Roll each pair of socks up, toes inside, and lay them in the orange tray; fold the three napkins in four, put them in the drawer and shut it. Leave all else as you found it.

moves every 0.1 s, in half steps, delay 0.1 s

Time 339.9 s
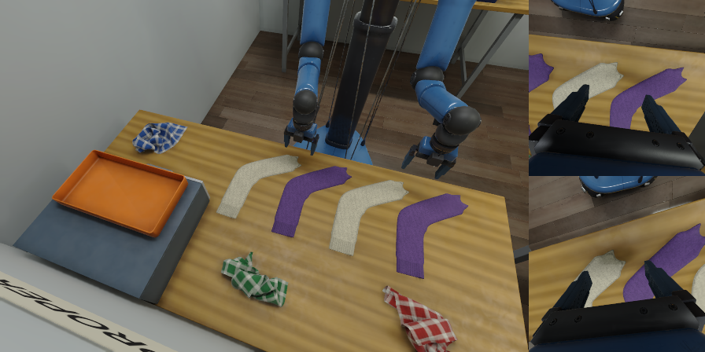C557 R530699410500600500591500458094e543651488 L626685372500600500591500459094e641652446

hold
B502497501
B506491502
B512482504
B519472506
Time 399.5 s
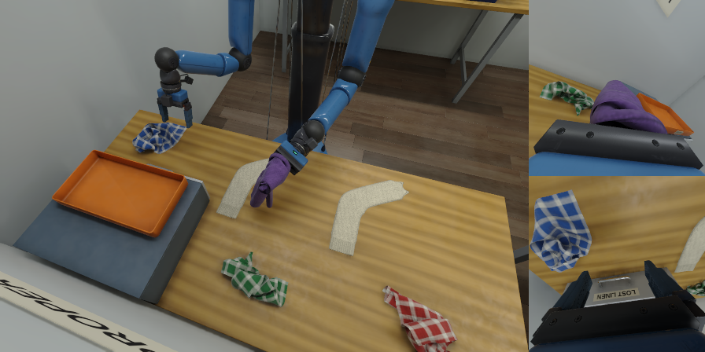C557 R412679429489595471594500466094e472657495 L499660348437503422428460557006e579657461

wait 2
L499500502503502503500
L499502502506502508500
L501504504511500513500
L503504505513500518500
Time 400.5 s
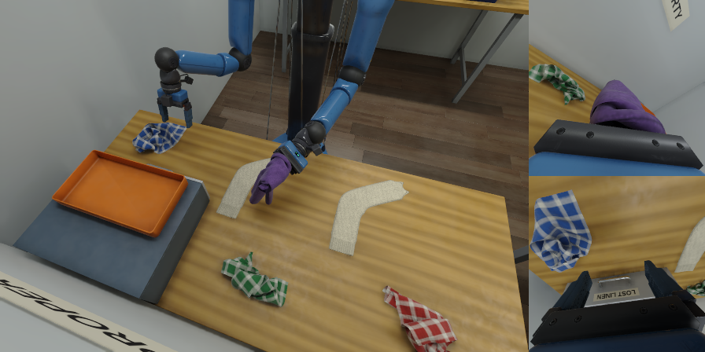C557 R412679429489595471594500466094e472657495 L499661350435502424441436549006e580657462

L503506505521500527500
L503504505523500528500
L503504505523502529500
L505504506521500529500
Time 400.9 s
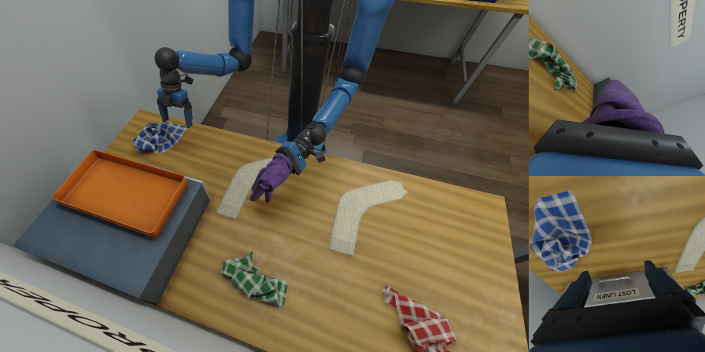C557 R412679429489595471594500466094e472657495 L500663351435500424457418537006e581657463

L507506504521500527500
L507506504521500527500
L508504502521500529500
L508506502521500529500
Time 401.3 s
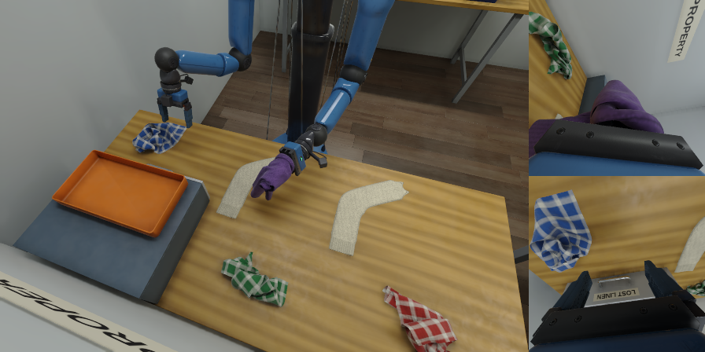C557 R412679429489595471594500466094e472657495 L501664352435499424476406523006e581658464

L508506502521498527500
L508504502523498528500
L510504503523500529500
L510506501521498529500
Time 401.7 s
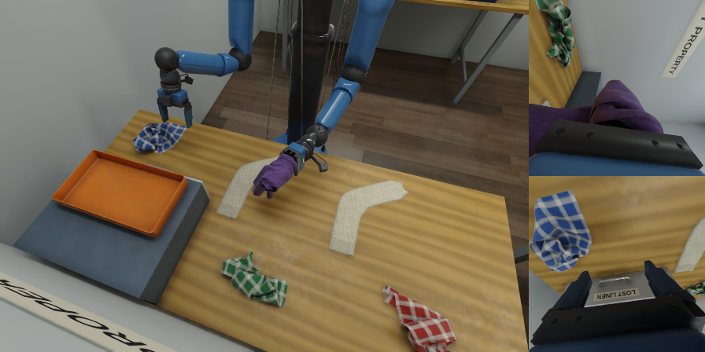C557 R412679429489595471594500466094e472657495 L503665352436497423497400506006e582658465

L510506501521498529500
L510506501521498527500
L513506499521498527500
L513506499521498529500
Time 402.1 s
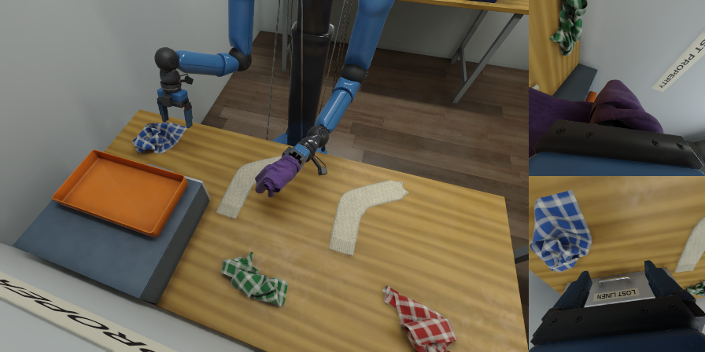C557 R412679429489595471594500466094e472657495 L505667352438496422518402491006e582658466

L512508501521498529500
L513510499521496527500
L513510499521496527500
L513508499521496529500
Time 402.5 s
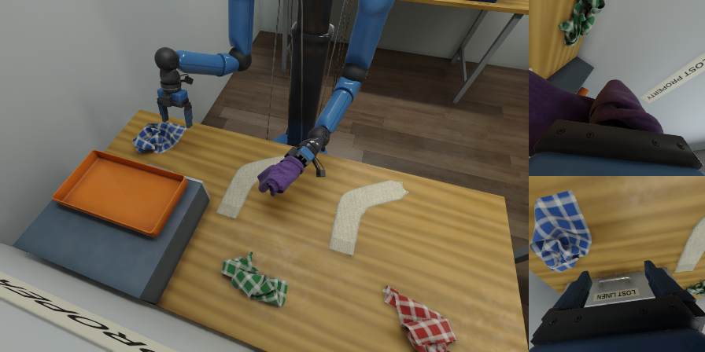C557 R412679429489595471594500466094e472657495 L508669352440496420539411476006e583658467

L515508500521496529500
L515510500521498529500
L515510498521496529500
L513510498521496527500
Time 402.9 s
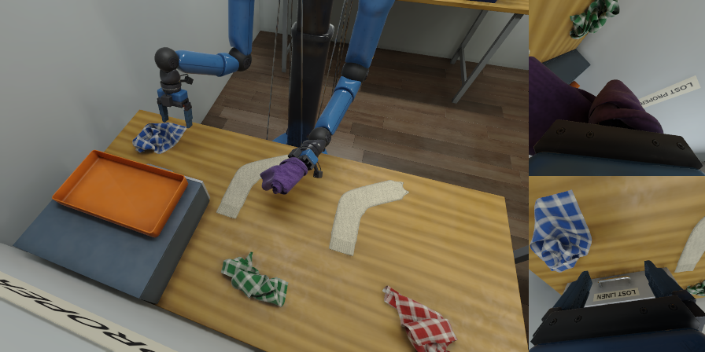C557 R412679429489595471594500466094e472657495 L511671352443496418557426464006e584658468

L513510499518496524500
L513510499517496521500
L508506500512498516500
L504502501505500510500
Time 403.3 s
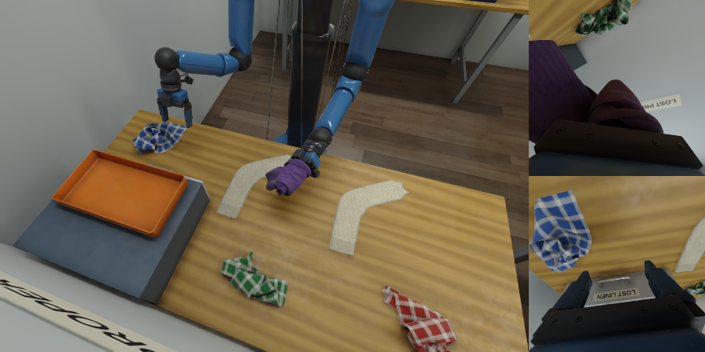C557 R412679429489595471594500466094e472657495 L514673352446497416570443457006e584658469

L502502501503500505500
hold
hold
hold
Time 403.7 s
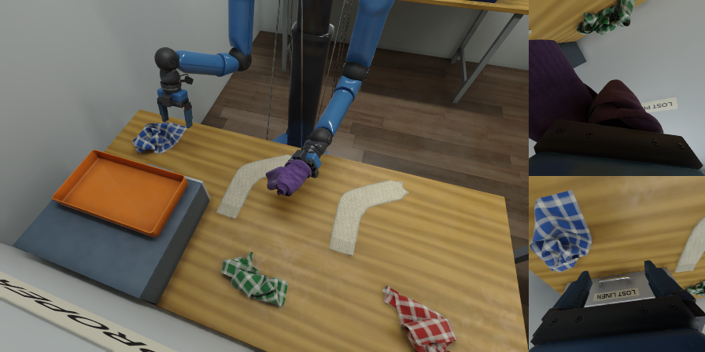C557 R412679429489595471594500466094e472657495 L514674352446497416572446456006e584658469

hold
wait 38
R506498495501500498500
R513496491499500496500
R521492483500500494500
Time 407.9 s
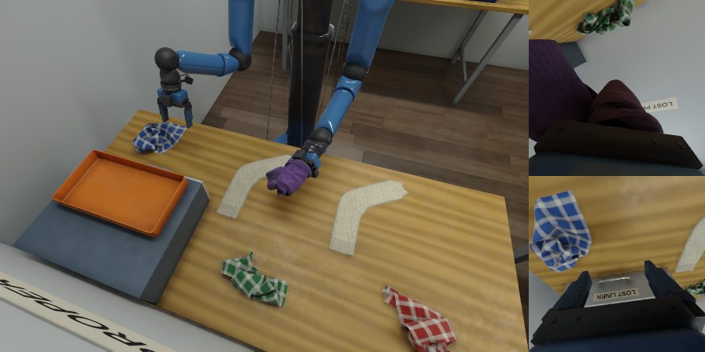C557 R413679429490595471594500466094e472657495 L514674352446497416572446456006e584658469

R532490474498500491500
R546488463498502487500
R556486456497502482500
R562482449497500480500
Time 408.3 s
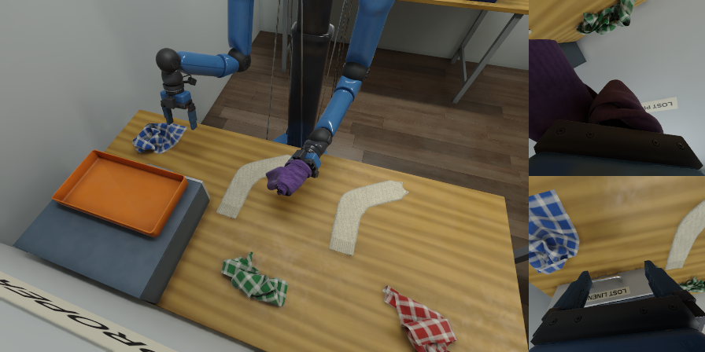C557 R420677423496595470594493466094e471656493 L514674352446497416572446456006e584658469

R567480447498500479500
R570480445496502478500
R570480445496502478500
R570480445496502478500
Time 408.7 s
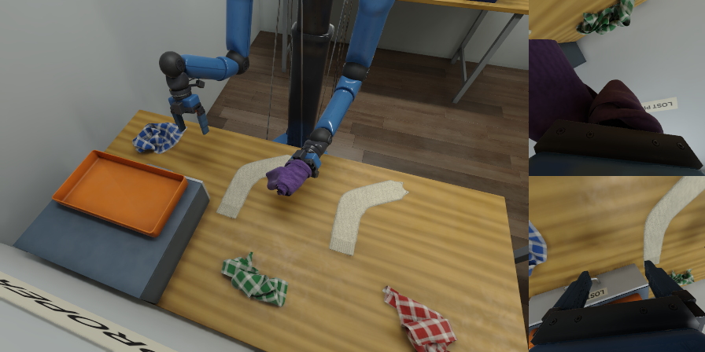C557 R434673412510594468591478465094e470655487 L514674352446497416572446456006e584658469

R570480443496502478500
R570480443496500478500
R570478445496500478500
R568478445496502478500
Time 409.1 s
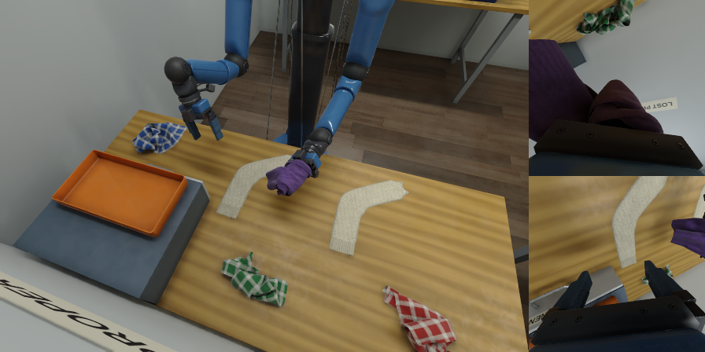C557 R450669399525590465586463465094e469654481 L514674352446497416572446456006e584658469

R568478445496502478500
R570480445496500478500
R568478445496502478500
R568478445496502478500
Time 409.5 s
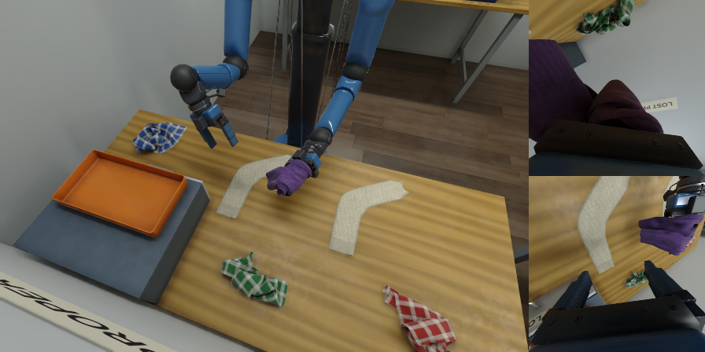C557 R465665387539584463578448465094e470652474 L514674352446497416572446456006e584658469

R570478445496502478500
R570478445496502478500
R568478445495500480500
R562478449495500480500
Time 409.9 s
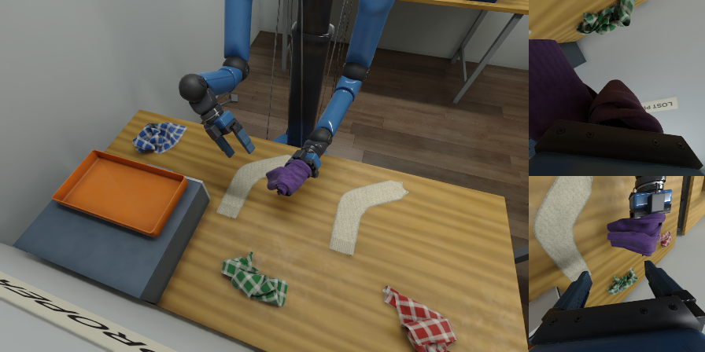C557 R481660375552576461568435465094e471649467 L514674352446497416572446456006e584658469

R557480454495502482500
R546484461496502484500
R535488471497500489500
R524490482498500493500
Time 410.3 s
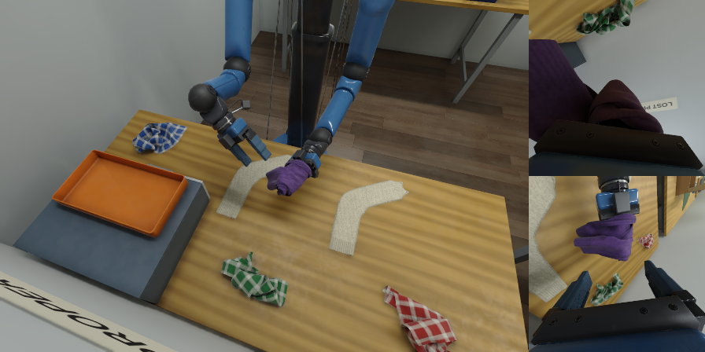C557 R493656364561567458559426467094e473647461 L514674352446497416572446456006e584658469

R513494489499502496500
R506498495
hold
hold
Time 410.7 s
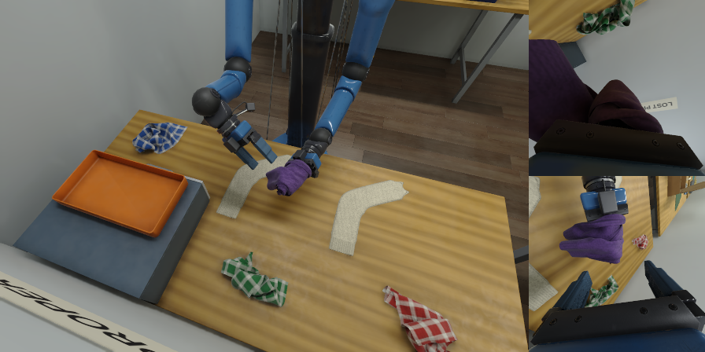C557 R497655361563565457555424467094e473646460 L514674352446497416572446456006e584658469

R502502499
R505504497
R510510495
R515516492
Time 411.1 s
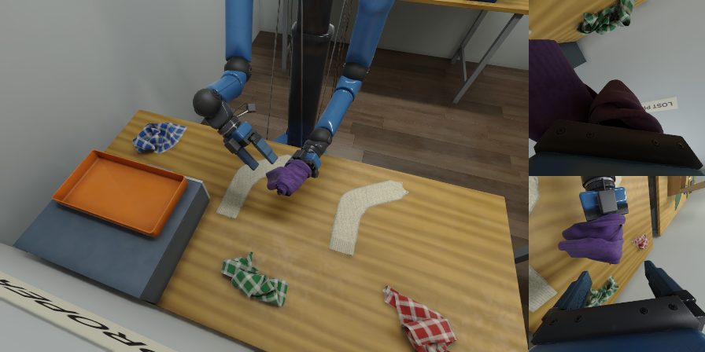C557 R498655361563564457555424467094e474646459 L514674352446497416572446456006e584658469

R522522490
R525528484
R530532484500498500500
R530534482
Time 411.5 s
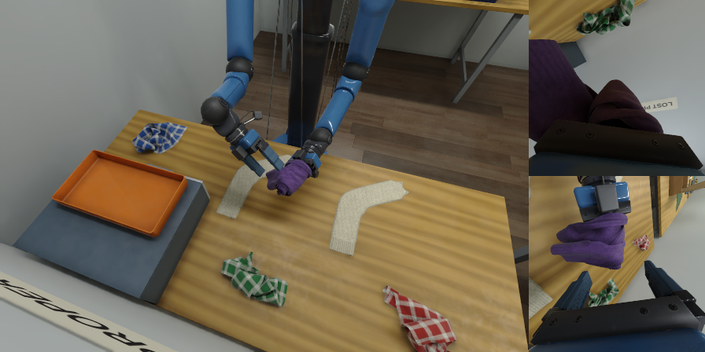C557 R503661358564565458556424467094e475646459 L514674352446497416572446456006e584658469

R533534480
R533534480
R532534482
R532534482
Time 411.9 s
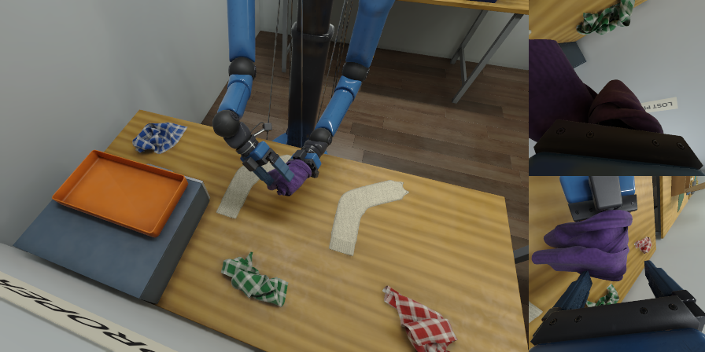C557 R510669354564564458556424467094e478645457 L514674352446497416572446456006e584658469

R530532482
R526528482
R520524487
R517520492
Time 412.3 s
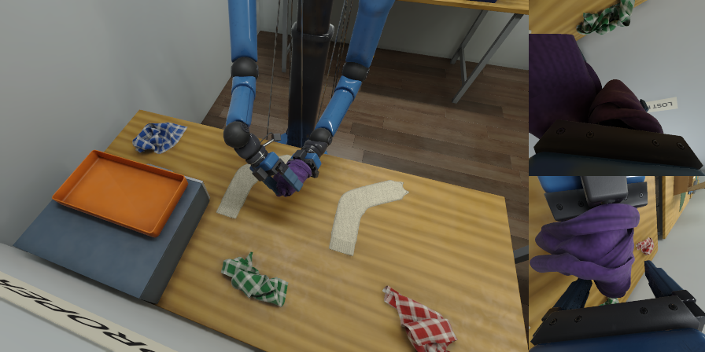C557 R516676350564564458556424467094e480643454 L514674352446497416572446456006e584658469

R512512495
R507506496
hold
hold
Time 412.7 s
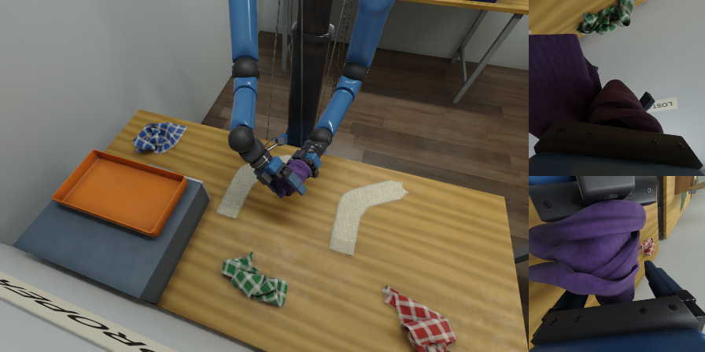C557 R518678349564564458556424467094e481642453 L514674352446497416572446456006e584658469

R500498500500500500486
hold
hold
hold
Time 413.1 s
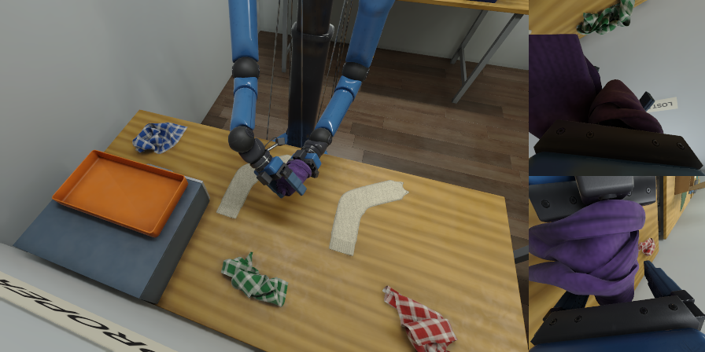C557 R518678348564564458556424467084e481642453 L514674352446497416572446456006e584658469

R500500500498500499488
hold
hold
R500498500500500500488
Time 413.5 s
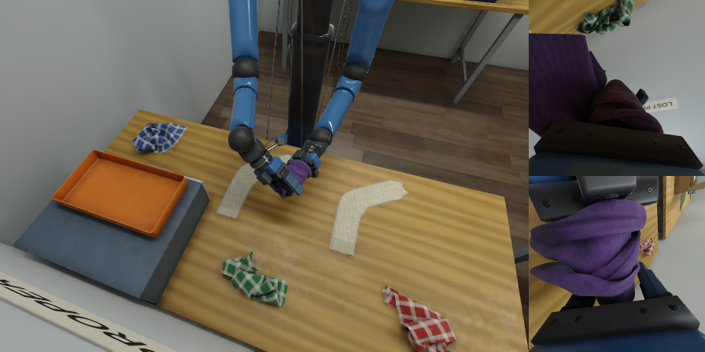C557 R518678348564564457556423468068e481642453 L514674352446497416572446456006e584658469

hold
R500498500500500500490
R500498500500500500490
hold
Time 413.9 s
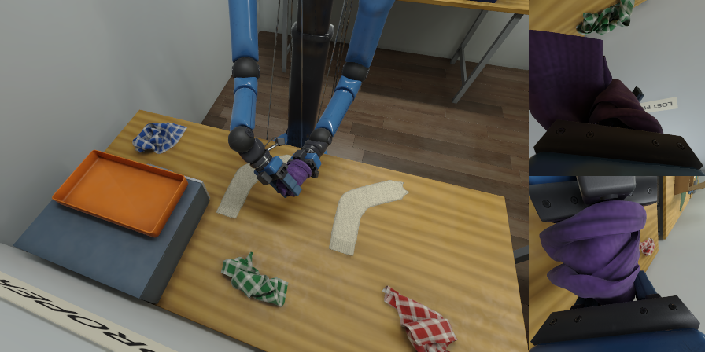C557 R518678348564564458556423468049e481642453 L514674352446497416572445456006e584658469

hold
hold
R500500500501500498496
R500500500501500498509
hold
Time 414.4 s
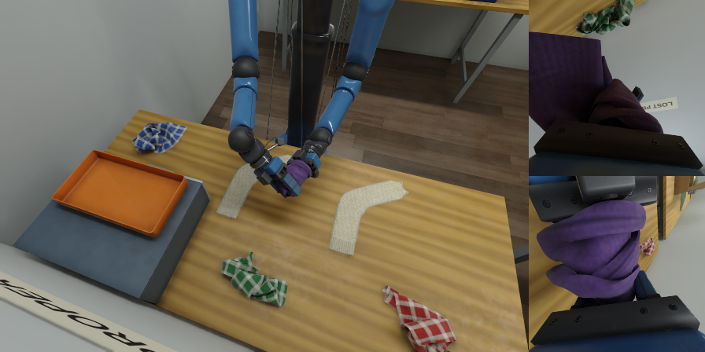C557 R518678348564564458555423468049e481642453 L514674352446497416572445456006e584658469

hold
R500498500500500500490
R500498500500500500497
hold
hold
R500500500500500500496
R500500500500500500509
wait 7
L503500505
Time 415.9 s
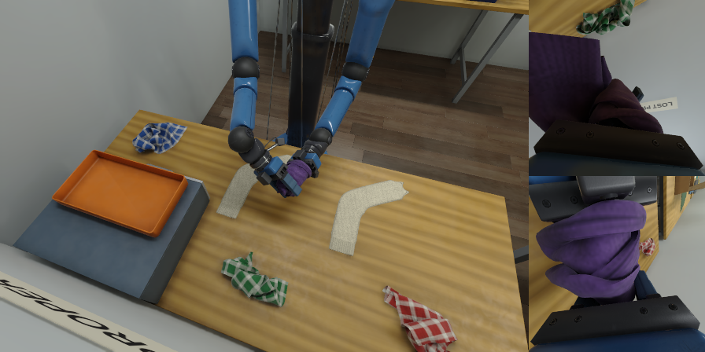C557 R518678348564564458556424467050e481642453 L514674352446497416572446456006e584658469

L504500507
L505500510
L505498510
L505500510
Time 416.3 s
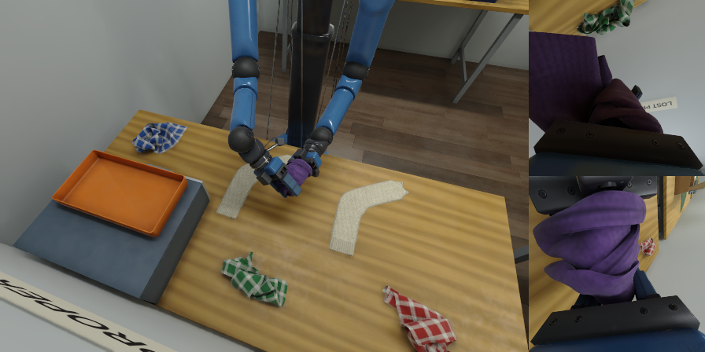C557 R518678348564564458556424467048e481642453 L515674353446497416572446456006e585658470

R500498500500500500509 L504500507
L504500507
L504500507
R502500501498500499497 L502500507
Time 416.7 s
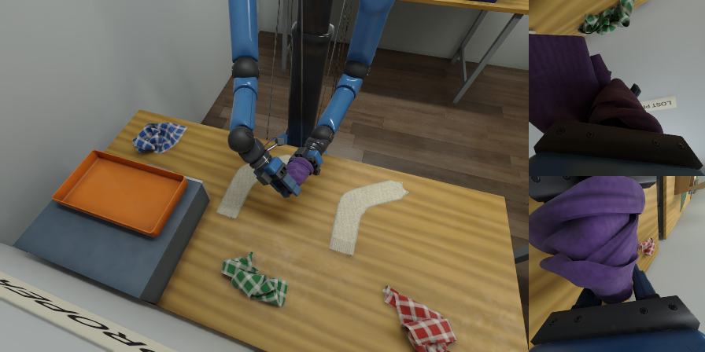C557 R518678348564564458556424467047e481642453 L516674355446497416572446456006e586657472

R501500502498500499496 L501498502
hold
R500498500500500500497
hold
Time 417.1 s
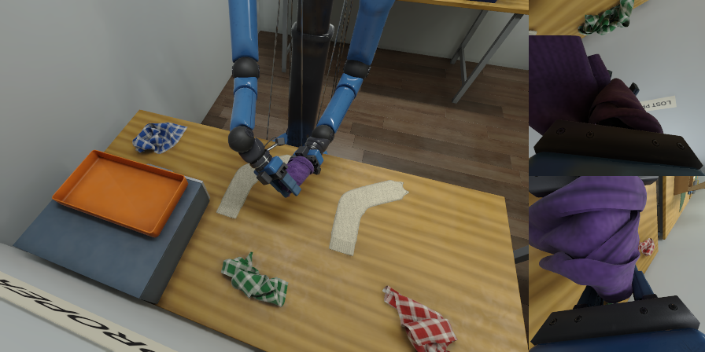C557 R518678349564564458555423468041e481642453 L516674355446497416572446456006e586657473

R500498500500500500497
hold
R500498500500500500497
hold
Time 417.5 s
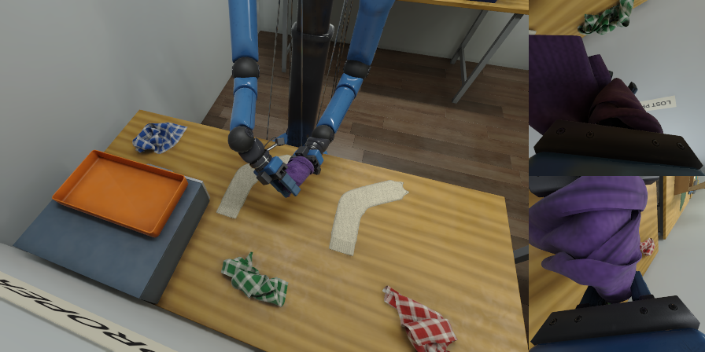C557 R518678349564564458556423468036e481642453 L516673355446497416572446456006e586657473

R502498501501500498497
hold
R502498499500500500500
hold
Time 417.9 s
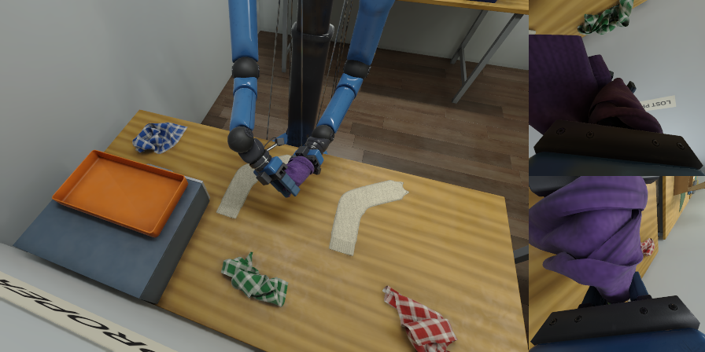C557 R518678349564564458555423468034e481642453 L516673355447497416572446457006e586657473

hold
hold
hold
R502498501500500500506
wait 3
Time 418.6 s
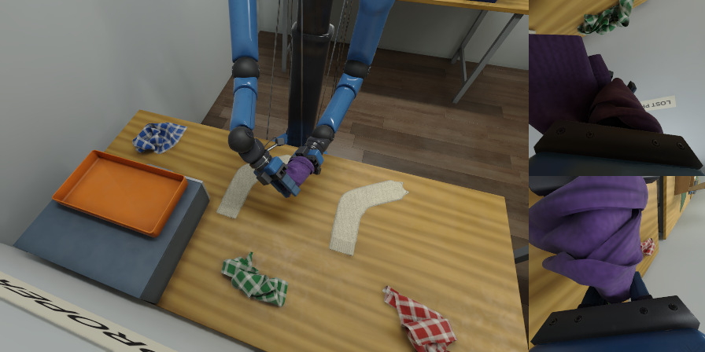C557 R518678348564564458556423468040e481642453 L516674355447497416572446456006e586657473

R500498500500500500513
hold
R499500502500500500513
hold
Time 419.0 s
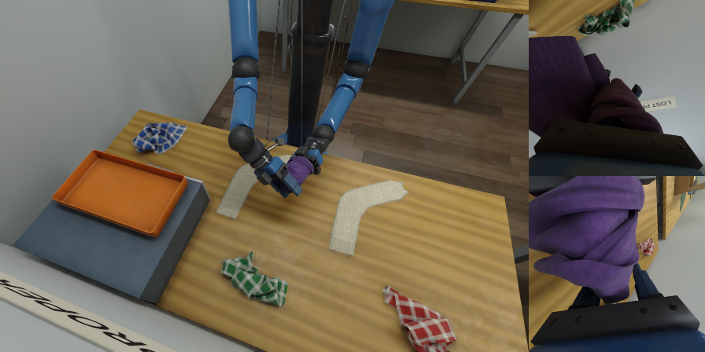C557 R518678348564564458556423468053e481642453 L516674355446497416572446456006e586657473

R499500502500500500506
R501500502
R505500506
R509498511
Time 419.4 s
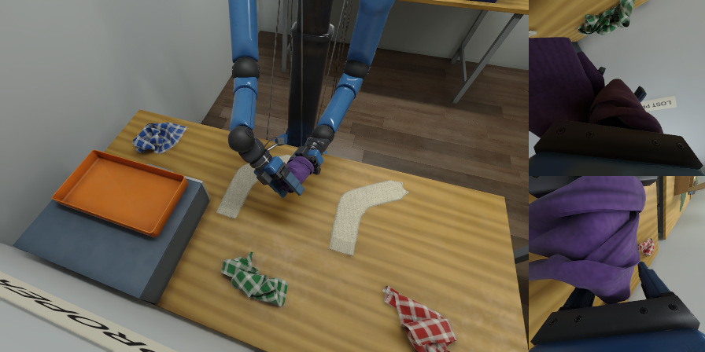C557 R518678349564564458556423468072e481642453 L516674355446497416572446456006e586657473

R512498516500502500500
R512500518
R512500518
R512498518
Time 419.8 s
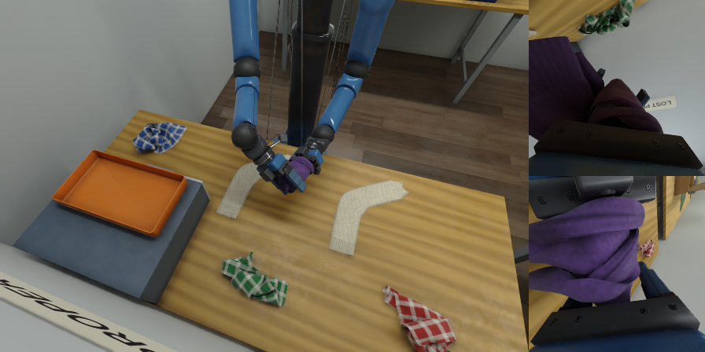C557 R521678352564564457555423468072e482644457 L516674355446497416572446456006e586657473

R512500518500500500497
R511498513
R507500510
R505500506
